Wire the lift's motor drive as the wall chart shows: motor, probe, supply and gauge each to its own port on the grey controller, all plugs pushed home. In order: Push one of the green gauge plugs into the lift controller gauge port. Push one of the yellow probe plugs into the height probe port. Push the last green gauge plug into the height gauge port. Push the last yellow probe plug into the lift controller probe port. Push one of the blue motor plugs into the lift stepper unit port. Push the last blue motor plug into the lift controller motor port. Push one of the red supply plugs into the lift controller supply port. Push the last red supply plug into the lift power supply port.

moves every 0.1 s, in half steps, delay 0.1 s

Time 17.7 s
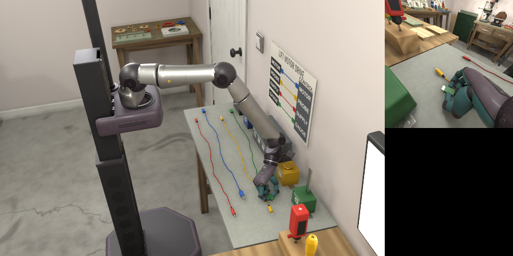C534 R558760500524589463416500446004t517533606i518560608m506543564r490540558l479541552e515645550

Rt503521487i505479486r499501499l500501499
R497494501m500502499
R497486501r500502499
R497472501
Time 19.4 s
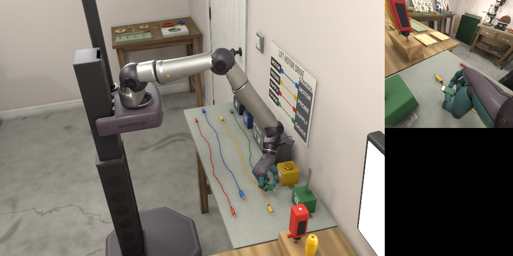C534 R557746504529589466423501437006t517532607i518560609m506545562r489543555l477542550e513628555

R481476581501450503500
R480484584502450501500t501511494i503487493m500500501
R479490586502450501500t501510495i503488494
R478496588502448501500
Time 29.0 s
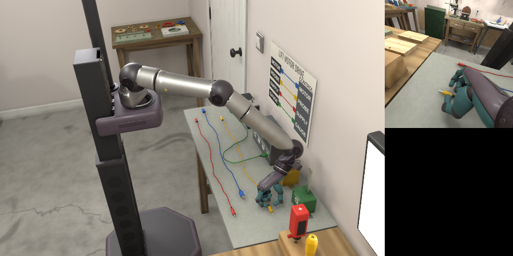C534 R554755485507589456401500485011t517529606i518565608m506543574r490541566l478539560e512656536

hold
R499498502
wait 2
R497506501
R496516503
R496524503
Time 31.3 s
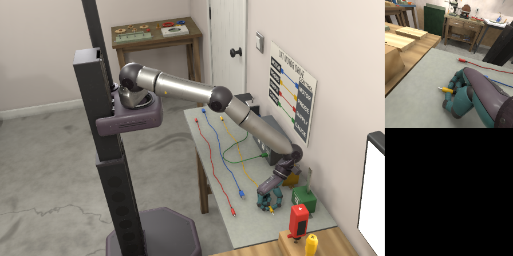C534 R554760485506590456401500485000t518534605i519556607m506543573r490541565l479539559e511663536

Rt502516491i502485491m500500497r500500497
Rt501512494i501488494m500500497r500500497l500500498
Rt501508496i501491496m500500497r500500497l500500498
Ri499491495m500500497r500500497l500500498
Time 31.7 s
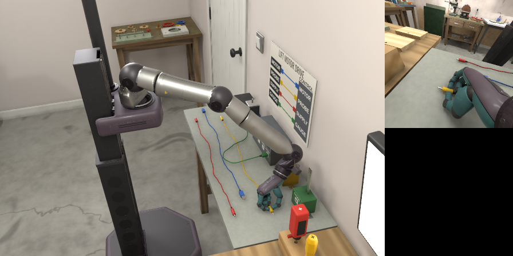C534 R554760485506590456401500485000t517535606i523556608m506543569r490541561l479540555e511663536

Rt502509495m500500497l500501498
Rm500500497r500501497l500501498
hold
R497496501m500501498l500501498
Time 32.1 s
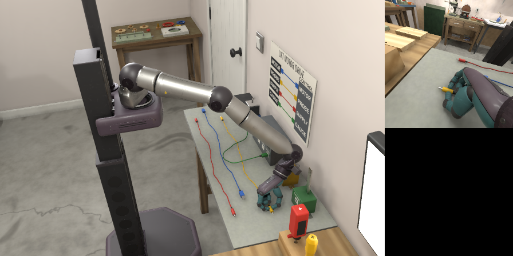C534 R554760485506590456401500485000t518535606i519556607m506543565r490541558l479541553e511663536

R497482501500496500500r499501499
R498468504500490500500
R499454511500478500500
R497452519500468500500
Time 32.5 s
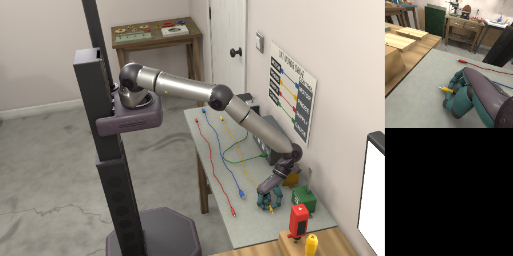C534 R554758486508590456402500482000t518535606i519556607m506544563r490542556l478542551e512656536

R494454528500458500500
R494460533500452500500t501510495i502491495m500501499r500501499
R493466539500450500500t501511494i502490494
R493472539502450501500t502513493i503488492
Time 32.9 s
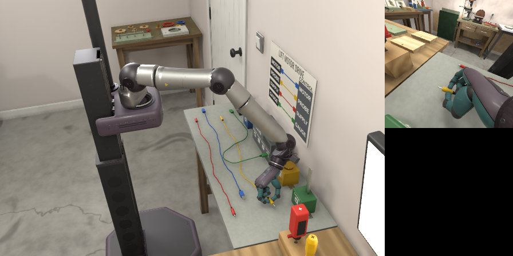C534 R554752489516590458407500464000t518535606i519556608m506545563r490542556l478542551e513643539

R493476542502450501500t502512494i503488493
R493480542502448501500t502513493
R492484544500448500500t501509496i502491495
R491488543500448500500
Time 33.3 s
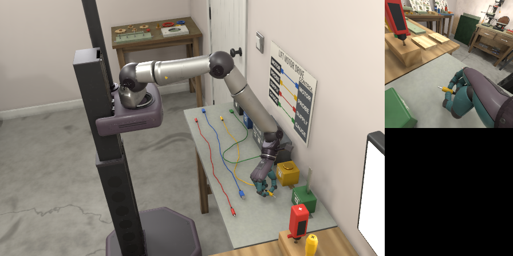C534 R554748495526590465420500440000t518535606i519556608m506545562r490543556l478542551e512631545

R492490544500450500500
R493492542502450501500
R493496542502450501500
R495498543502448501500
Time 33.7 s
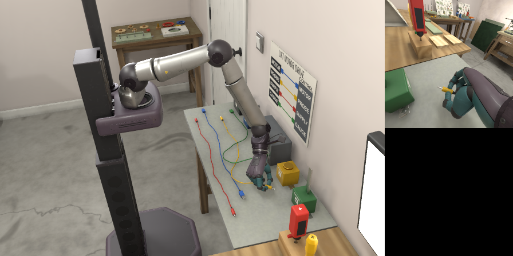C534 R554746502535590474440500420001t518535606i519556608m506545562r490543556l478542551e512623552

R495500543500448500500
R498502542500448500500
R498506542500448500500
R501508541500450500500
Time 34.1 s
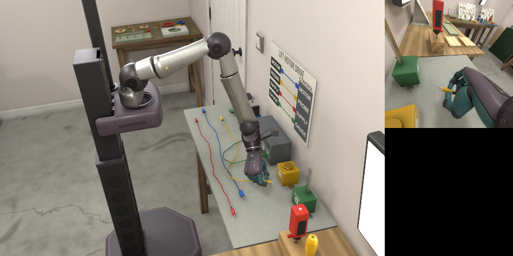C534 R554747510541590486468500405001t518535606i519556608m506545562r490543556l478542551e511619562

R503510540499450502500
R508512541499450502500
R514514537499450502500
R519516533502454501500
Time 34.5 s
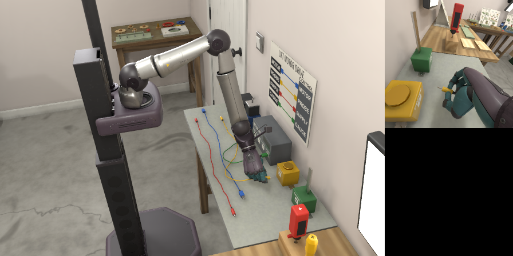C534 R555748517543590497495499400001t518535606i519556608m506545562r490543556l478542551e512621568

R522514526502462501500
R523512517501470498500
hold
hold
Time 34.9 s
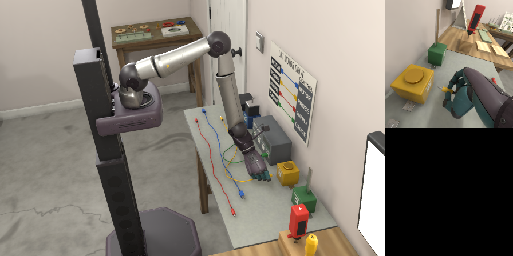C534 R558751521542591506515500401001t518535606i519556608m506545562r490543556l478542551e512622564

R504500502500496500500
hold
hold
hold
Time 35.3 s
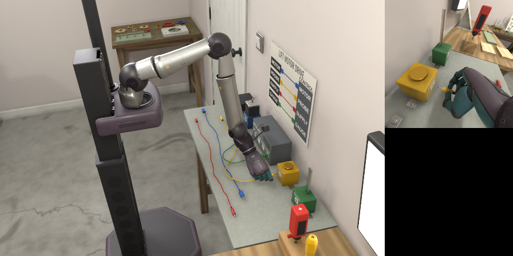C534 R559751522542590507518500402001t518535606i519556608m506545562r490543556l478542551e512622563

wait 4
R498500499
hold
hold
R504500500502504501500
R512500502501506503500
R516498504
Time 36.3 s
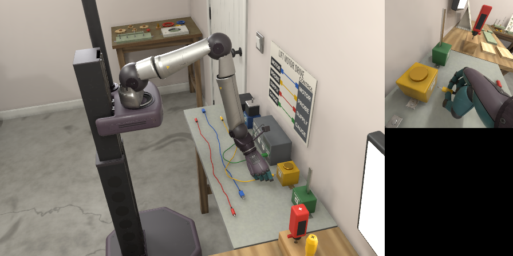C534 R560751522542591507517500401001t518535606i519556608m506545562r490543556l478542551e512622564

R516498504
R510498503
R508498502
R506500501
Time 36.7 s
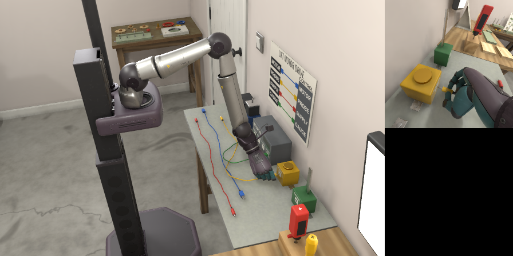C534 R562751522541591507516500401001t518535606i519556608m506545562r490543556l478542551e513623567

R506498501
R506498501
R507498499
R507498499
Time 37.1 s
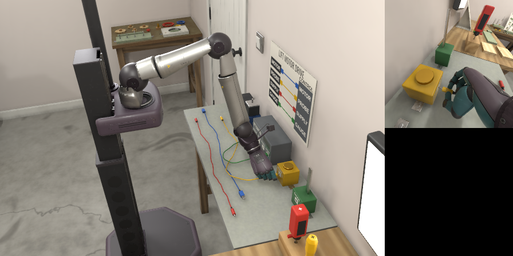C534 R563751522541591507516500401001t518535606i519556608m506545562r490543556l478542551e513623568

R507498499t502510495
Rt502512494i502488493
Rt503514492i503487491
Rt503516491i503485490
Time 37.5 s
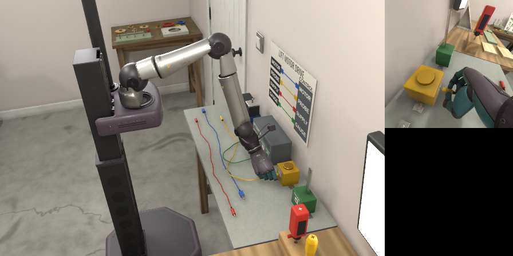C534 R564751523541591507516500401000t517535606i519556608m506545562r490543556l478542551e513624568

Rt504518489i504483488
Rt504520488i504482487
hold
R501498498
